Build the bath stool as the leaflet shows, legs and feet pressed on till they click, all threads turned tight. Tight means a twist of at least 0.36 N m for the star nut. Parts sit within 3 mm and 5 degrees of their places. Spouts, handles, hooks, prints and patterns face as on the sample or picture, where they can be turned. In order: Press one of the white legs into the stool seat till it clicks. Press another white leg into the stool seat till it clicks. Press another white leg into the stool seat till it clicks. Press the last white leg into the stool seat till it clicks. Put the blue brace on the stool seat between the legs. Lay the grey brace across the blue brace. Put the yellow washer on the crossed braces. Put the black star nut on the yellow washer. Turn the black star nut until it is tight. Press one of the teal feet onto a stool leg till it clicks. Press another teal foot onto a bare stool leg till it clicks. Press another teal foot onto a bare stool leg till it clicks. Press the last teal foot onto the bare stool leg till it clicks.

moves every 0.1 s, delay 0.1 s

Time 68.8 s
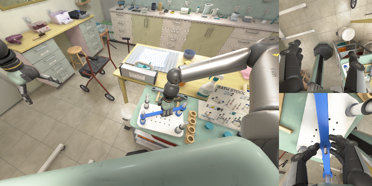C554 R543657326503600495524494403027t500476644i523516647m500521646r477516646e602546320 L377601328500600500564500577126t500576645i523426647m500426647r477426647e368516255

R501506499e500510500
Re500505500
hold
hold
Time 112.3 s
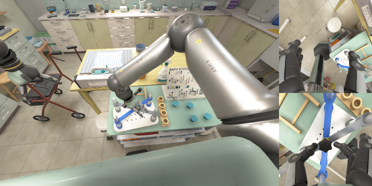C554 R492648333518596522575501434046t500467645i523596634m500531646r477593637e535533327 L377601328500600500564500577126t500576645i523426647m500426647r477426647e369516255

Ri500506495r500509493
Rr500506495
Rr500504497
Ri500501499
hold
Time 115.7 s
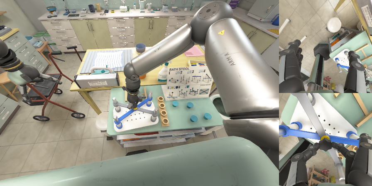C554 R492647334500600501575499566029t500476644i523590639m500522645r477592638e551529329 L377601328500600500564500577126t500576645i523426647m500426647r477426647e369516255

R502499499500556500500i500493504
R501499499501555500500i500493504r500497502
R501499499500555500500i500493504r500497502
R501499499500555500500
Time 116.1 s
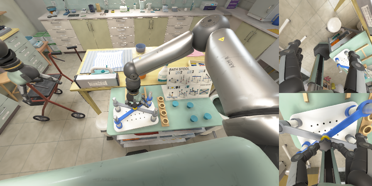C554 R492647334500600501599500490029t500476644i523582643m500522645r477588641e555536331 L377601328500600500564500577126t500576645i523426647m500426647r477426647e369516255

R501499499500556500500e504512502
R501499499500555500500
R501499499500556500500
R501499499501556500500
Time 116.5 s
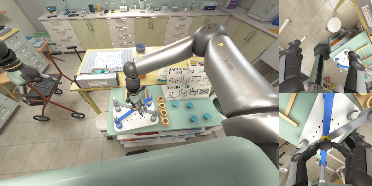C554 R492647334500600501568500426029t500476644i523580645m500522645r477586642e557540331 L377601328500600500564500577126t500576645i523426647m500426647r477426647e369516255

R501499499501556500500
R501499499500554500500e502507501
R501499499500556500500e497497500
R501498499500556500500
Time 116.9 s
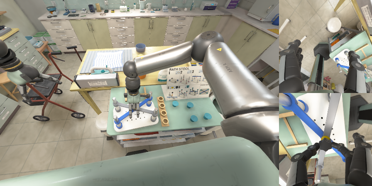C554 R492647333501600501481501402029t500476644i523579645m500522645r477586642e558545332 L377601328500600500564500577126t500576645i523426647m500426647r477426647e368516255

R500498499500556500500e498499500
R501499500500555500500e498499500
R501499500500555500500e498498500
R501499499501556500500e498499500
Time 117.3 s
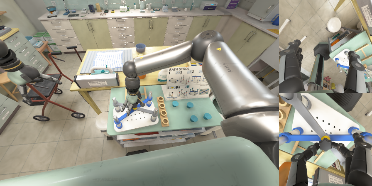C554 R492647334501600500414501449029t500476644i523579645m500522645r477586642e558545332 L377601328500600500564500577126t500576645i523426647m500426647r477426647e368517255

R501499499501555500500
R501498499500555500500e499500500
R501499500500555500500e498499500
R501499499500556500500e498498500
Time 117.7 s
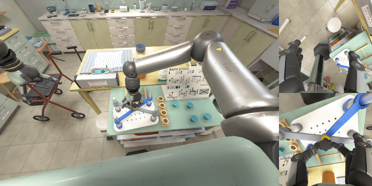C554 R492647334501600501404501528028t500476644i523579645m500522645r477586642e558545332 L377601328500600500564500577126t500576645i523426647m500426647r477426647e368516255

R502499499500554500500t500523490i500499500m500466484e499498500
R502498499501551500500t500508498m500488497
R502499499501543500500t500499500i500501500m500500501
R502499499500526501500i500501500m500500499
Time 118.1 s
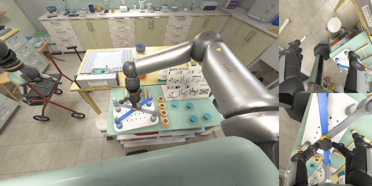C554 R492647334501600501443500582030t500475644i523578645m500523646r477586642e558545332 L377601328500600500564500577126t500576645i523426647m500426647r477426647e369516255

Rt500499500m500500499
R501499500500501500500m500500499
Rt500498500m500502500
Rt500494499i500507496m500506500r500505496
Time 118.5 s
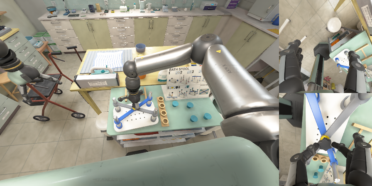C554 R492647334501600501455500589034t500473645i523580645m500525646r477586642e559548332 L377601328500600500564500577126t500576645i523426647m500426647r477426647e368516255

Rt500493500i500513493m500507501r500508494
Rt500495500i500514492m500505501r500509493
R501500498500497500500t500498500i500512492r500512491
R501500498500482500500i500507494
